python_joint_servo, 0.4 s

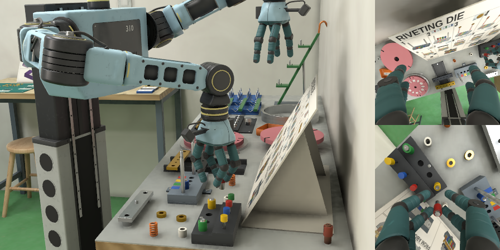R joints 89 36 -101 93 -92 79 73, 497 -142 912, 0 0 -100, -96 27 0, 25, tips 19 -20 131, 19 21 131, -19 15 130, -19 -15 130. L joints 120 32 -103 82 -66 97 -41, 509 150 1149, 0 0 -100, 0 -100 0, 112, tips 19 66 131, 19 -66 131, -19 -66 131, -19 66 131. Torso joints 717. Base. Camera 1009 -1029 1302, -53 81 -25, 84 54 -4
right.servo_j([1.548, 0.634, -1.756, 1.625, -1.607, 1.373, 1.269])
right.gripper.move(0.025)
right.move_thumb(0.019, -0.020, 0.131)
right.move_index(0.019, 0.021, 0.131)
right.move_middle(-0.019, 0.015, 0.130)
right.move_ring(-0.019, -0.015, 0.130)
left.servo_j([2.091, 0.562, -1.793, 1.435, -1.149, 1.694, -0.720])
left.gripper.move(0.112)
left.move_thumb(0.019, 0.066, 0.131)
left.move_index(0.019, -0.066, 0.131)
left.move_middle(-0.019, -0.066, 0.131)
left.move_ring(-0.019, 0.066, 0.131)
torso.move(0.717)
base.move(0.000, 0.000, 0.000)

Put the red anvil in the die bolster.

right.servo_j([1.538, 0.459, -1.761, 1.824, -1.656, 1.376, 1.123])
right.move_middle(-0.019, 0.007, 0.127)
right.move_ring(-0.019, -0.007, 0.127)
left.servo_j([2.093, 0.561, -1.792, 1.435, -1.148, 1.696, -0.719])
